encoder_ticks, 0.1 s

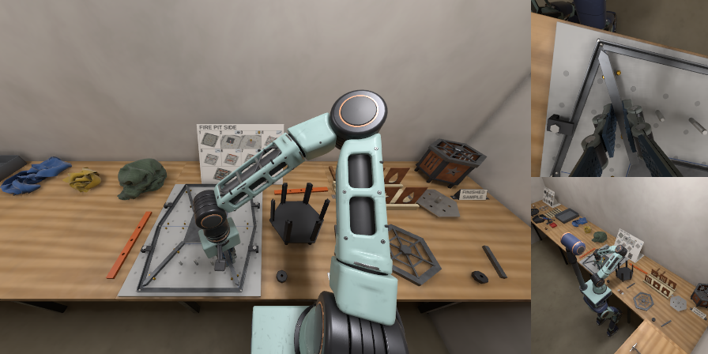R joints 14 54 80 134 -68 60 83, 245 259 905, 0 -1 -100, -47 88 -1, 12. Torso joints 371. Base. Camera 3 135 1512, 73 0 -69, 0 -100 0
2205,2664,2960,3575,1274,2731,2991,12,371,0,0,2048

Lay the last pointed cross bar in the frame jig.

2199,2667,2946,3580,1259,2717,3000,0,371,0,0,2048
